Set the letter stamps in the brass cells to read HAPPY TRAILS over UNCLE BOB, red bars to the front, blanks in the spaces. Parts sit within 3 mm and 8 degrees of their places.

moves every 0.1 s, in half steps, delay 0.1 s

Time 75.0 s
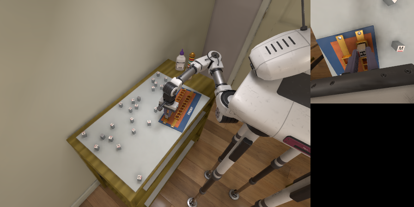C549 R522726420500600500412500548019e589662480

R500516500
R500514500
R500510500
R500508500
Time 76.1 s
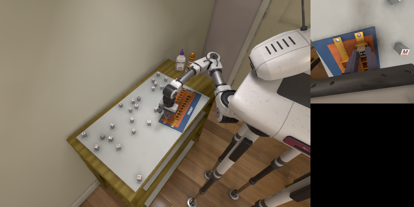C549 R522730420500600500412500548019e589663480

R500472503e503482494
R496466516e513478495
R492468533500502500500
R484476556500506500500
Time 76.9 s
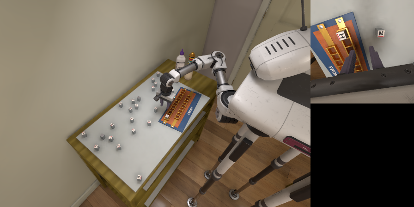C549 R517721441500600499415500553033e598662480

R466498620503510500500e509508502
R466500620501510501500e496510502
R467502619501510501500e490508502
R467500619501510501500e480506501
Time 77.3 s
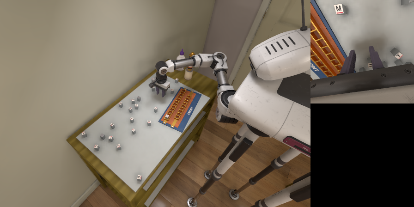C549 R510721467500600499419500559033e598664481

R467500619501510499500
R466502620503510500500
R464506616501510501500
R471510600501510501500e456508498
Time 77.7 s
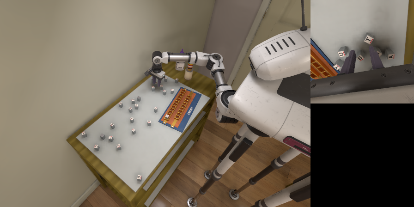C549 R503721493500600499424501565033e590667481

R475516580503508500500
R481514556
R489514533501502501500
R494508516
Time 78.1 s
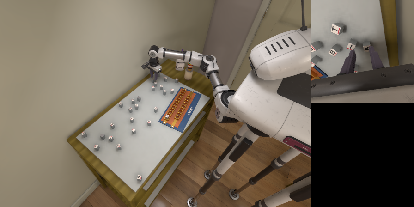C549 R499724509500600499427501568033e583669481

hold
hold
hold
R500510500
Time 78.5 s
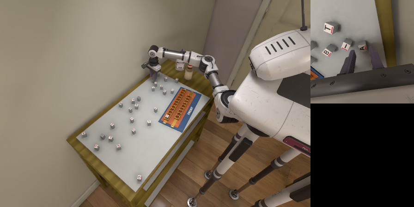C549 R498725510500600500427500569033e583669480

R499520501
R499526501
R499526499
R500520500
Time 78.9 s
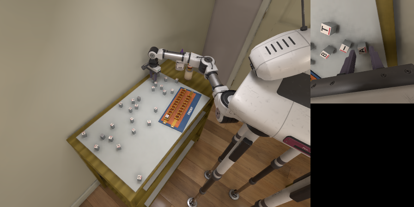C549 R498729510500600500427500569033e583672481

R500514500500500500467
hold
hold
R500500500
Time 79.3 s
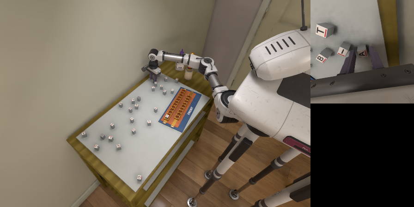C549 R498732510500600500427500569028e583673481

hold
hold
R500498500
R500484500
R500466500e500476497
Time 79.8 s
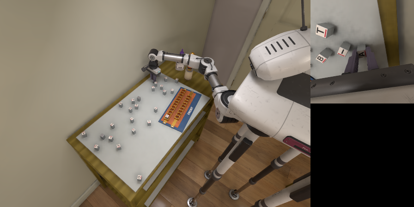C549 R498732510500600500427500569019e583673481

R500448500e498466496
R501436499500502500500
R504448490500510500500
R507470477500524500500
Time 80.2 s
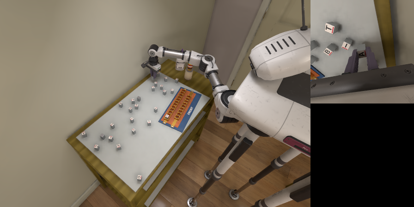C549 R498720510500600500428500570019e583666480

R514486458500540500500
R519490441500556500500e533478500
R525494428499570499500e540474498
R527498417497580500500e540478498
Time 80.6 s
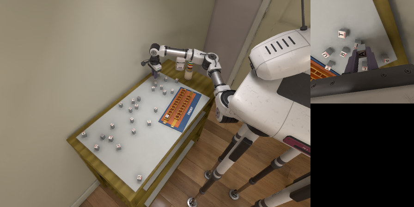C549 R502717500500600501456499590019e590662480

R527500414499586501500e540480498
R529500412499586501500e534474496
R529498412497586500500e531470493
R529500412497586500500e525468490
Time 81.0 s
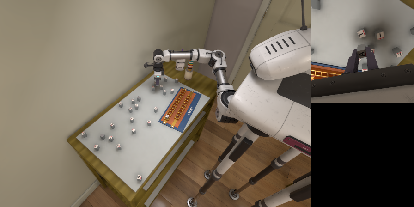C549 R507717483500600501510499600019e597658480

R529500412497586500500
R529500412499588499500e515494498
R529498412497588500500
R529500412497586500500e508500500
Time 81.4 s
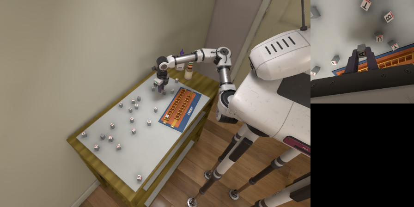C549 R514717462500600500574500568019e602653478

R529500412499586499500e503500500
R529500412500586500500e497492497
R527502414500588500500e496500502
R526504415497586500500
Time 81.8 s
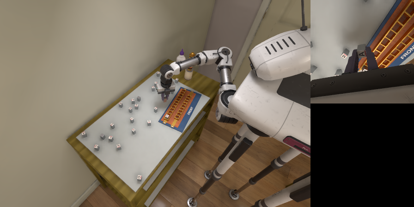C549 R520717443500600501600500510019e602652478

R525510425497574500500
R520514440500560500500
R514516458500542500500
R507514477499524499500
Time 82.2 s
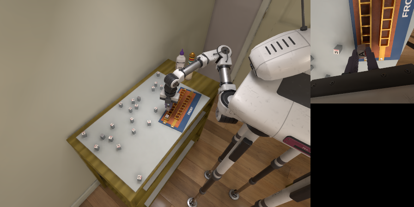C549 R524719429500600500593500463019e599649476

R504508490499512499500
hold
hold
hold
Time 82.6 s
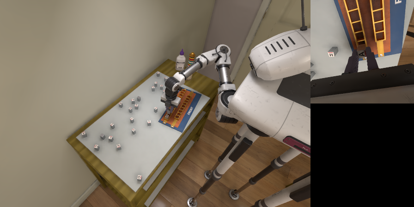C549 R525721426501600500588499453019e598648476

R499510501
R499520501
R499524501
R500522500
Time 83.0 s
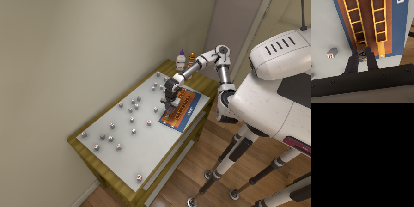C549 R525724426501600500588499453019e597649477

R500520500
R500518500
R500514500
R500514500
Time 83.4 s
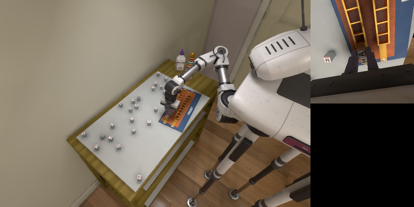C549 R525728426501600500588500453019e596651477

R500512500e497498500
R500508500501500501514
hold
R500502500
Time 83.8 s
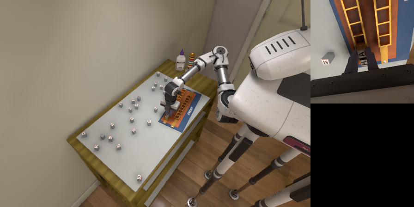C549 R525730426500600501588500453019e596651477

hold
hold
hold
R500498500
R500484500
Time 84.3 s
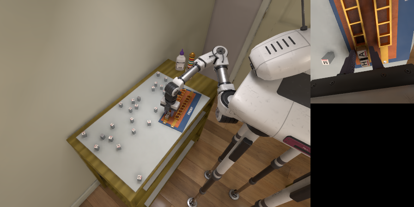C549 R525730426500600501588500453033e596651477

R499470501
R485464508499496501500
R468468514499490499500
R445478525500482500500
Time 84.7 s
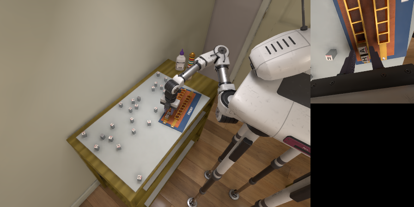C549 R524725427500600500589500454033e597649477

R422488535500476500500
R403492547500470500500e433518499
R389496553501464501500e422518494
R382498555501462501500e419522491
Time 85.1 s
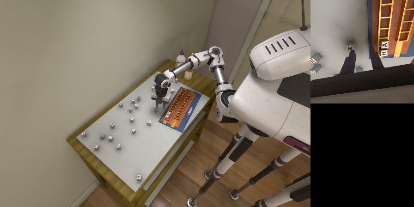C549 R505721436500600500596500473033e582653477

R382500555501462501500e414528487
R382502555501462501500e414528481
R386506553501464501500e414530476
R400510547501468501500e424528474
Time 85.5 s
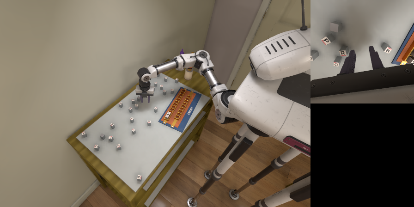C549 R480721448500600499600500501033e563659473

R420514538501474501500e438524476
R445514525501482501500
R467514516501490501500
R483510509
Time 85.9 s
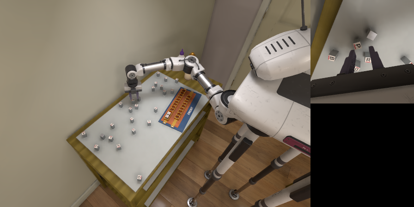C549 R465724455501600499598499518033e552664468

R494504503501498501500
R500500500
hold
hold
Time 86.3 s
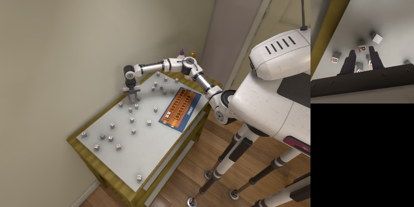C549 R463725455500600500598500520033e552664468

hold
R499510499
R499520499
R500526497
R500526500
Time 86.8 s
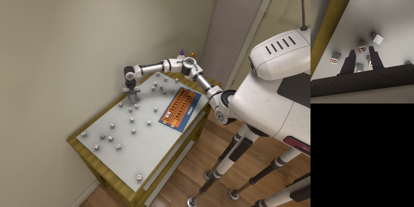C549 R463728455500600500598500520033e552666469

R500520500
R500514500500500500467
R500508500
hold
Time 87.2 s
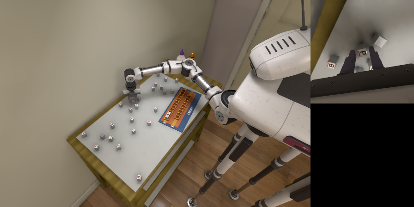C549 R463732455500600500598500520033e551668469

hold
hold
hold
R500498500
R500484500
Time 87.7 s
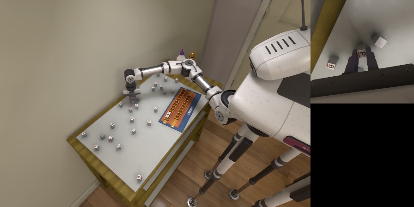C549 R463732455500600500598500520019e551668469

R500466500e503478497
R501446501e504468496
R503436500500498500500e507466495
R510450495500490500500
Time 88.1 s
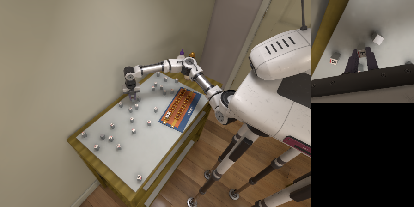C549 R463723455500600500598500520019e552663468

R520472493500478500500
R535486489500462500500
R549492482500446500500
R564496477499432499500e549496523
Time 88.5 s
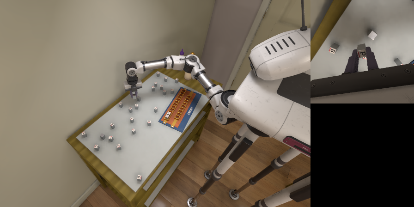C549 R467718454500600500593500536019e556661470

R572498474500422497500e556498524
R577498472501418499500e559502524
R577500472500418500500e560506523
R577500472499418499500e558510520
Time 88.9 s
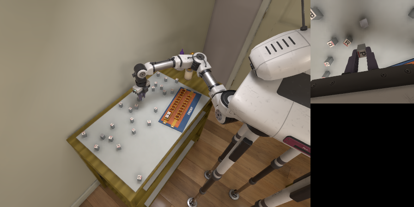C549 R485717448499600501554500584019e572661476

R577500472499418499500e555514517
R577500472499418499500e554512515
R577502472500418497500
R577500472501418499500
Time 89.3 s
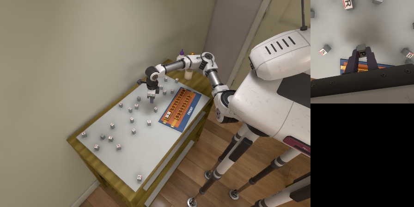C549 R501717442500600500495500600019e584664480

R575500474500418500500e556520510
R575502474499418499500e553520508
R574506473499420499500e551524506
R564510477500430500500e545522504
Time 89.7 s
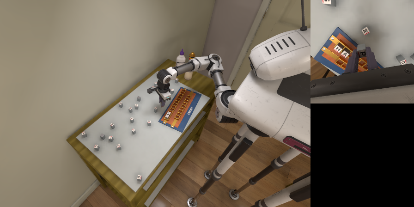C549 R518717436500600500438500578019e596669482

R552514482501444499500e534526504
R535516489500462497500e520520502
R521514492499476499500
R510508495500488500500
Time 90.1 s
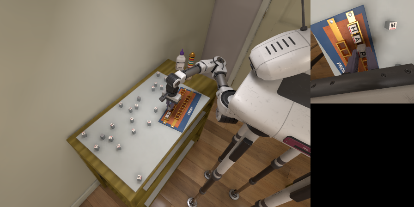C549 R527720432500600500413500550019e602673482

hold
R500500500
hold
hold
R499510501
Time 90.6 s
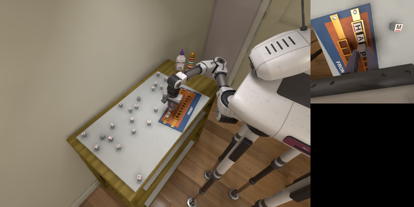C549 R528721432500600500412500547019e602673482

R499520501
R501522501
R501520501
R500518500
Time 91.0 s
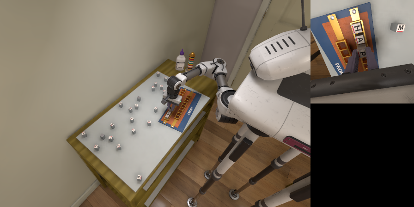C549 R528725432500600500412500547019e602676482

R500518500
R500516500
R500514500
R500510500
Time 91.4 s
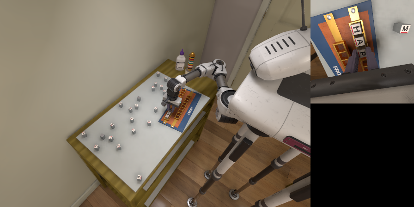C549 R528728432500600500412500547019e602678482

R500508500500500500514
hold
hold
hold
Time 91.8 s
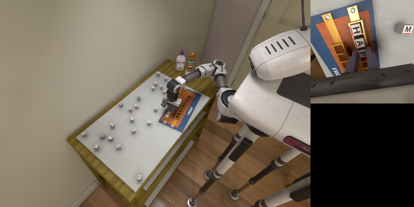C549 R528730432500600500412500547019e602679482

hold
hold
R500498500
R500486500
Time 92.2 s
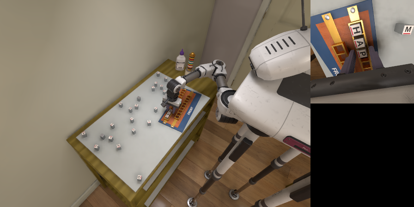C549 R528730432500600500412500547033e602679482

R499470504
R495464517500504500500
R493468534500508500500e517482499
R487478561500512500500e524486498
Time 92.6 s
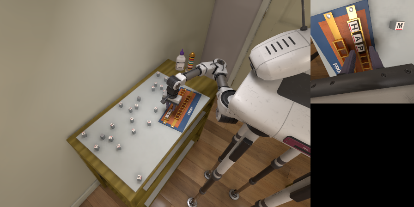C549 R527723436500600500413500550033e604675482

R481486586500518500500e527494497
R475492607500522500500e521500498
R473494624500524500500e515498498
R472498632501526501500e507498498
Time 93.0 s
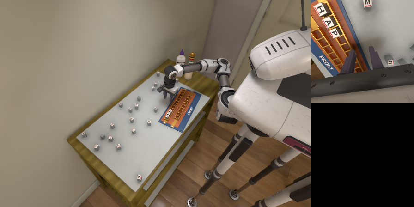C549 R523721454500600499420501561033e608675482

R472500632503526500500e497498500
R472500632503526500500e485502502
R470500630501526501500e476498502
R470502630501526501500e465500503
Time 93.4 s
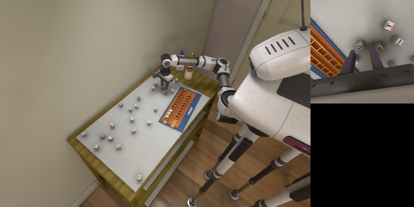C549 R517721486500600499436501577033e606674482

R470502630503526500500e455496502
R470504630503528500500e445496501
R470506627501526501500e439498498
R474510612501522501500e435500497
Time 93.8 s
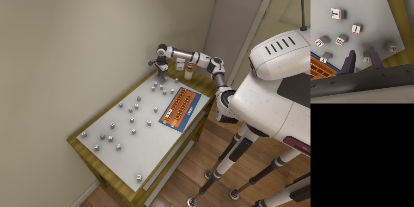C549 R512721511500600499450501587033e598674482

R480514590503518500500
R484516562503512500500
R490516537503508500500
R495510517
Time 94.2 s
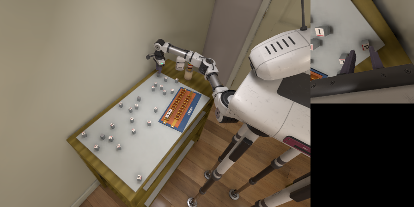C549 R508725529500600499461501592033e584675481

hold
hold
hold
R500510500
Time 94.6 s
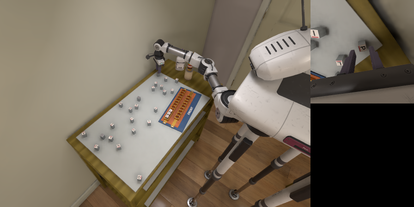C549 R508725529500600500462500592033e583675481

R500522500
R500528500
R500526500
R500520500
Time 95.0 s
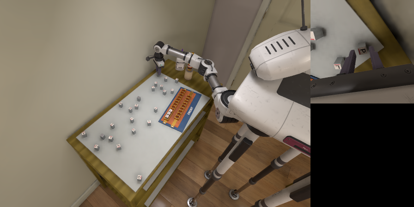C549 R508730529500600500462500592033e584678481

R499514499500500500467
hold
R499502501
hold
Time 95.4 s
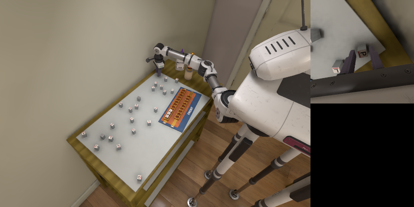C549 R508732529500600500462500592028e584679481

R500500500
hold
R500498500
R500484500
R500466497e501476499
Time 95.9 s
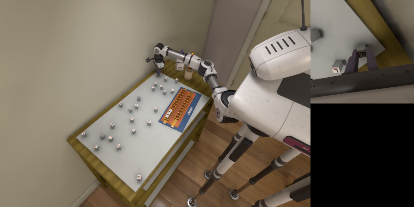C549 R508732529500600500462500592019e584679481

R504448484500498500500
R510440466500494500500
R516452441500486500500
R522470420499482499500
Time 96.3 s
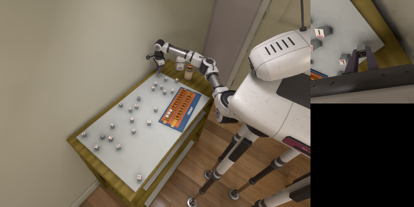C549 R509721524500600501459499591019e589673482

R528484398497478500500e568494503
R530492384497476500500e564496501
R531496377497474500500e558500499
R531498374497472500500e551506498
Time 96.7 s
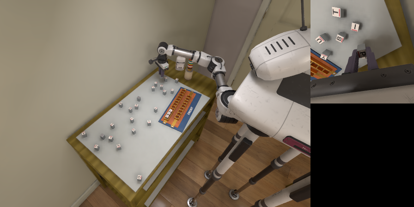C549 R515717502500600501444499583019e603672482

R533500375499472499500e541504497
R533500375499474499500e532504497
R533500375499474499500e524504498
R533500375497474500500e518502498
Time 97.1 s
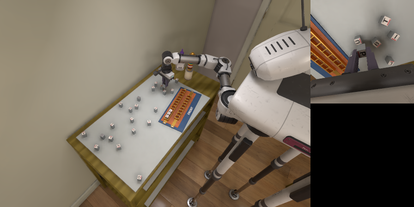C549 R522717475500600501429499570019e611673481

R533504375497472500500e507502498
R533506378499474499500e494502500
R528510393499478499500e487504502
R522514414497482500500e487506502
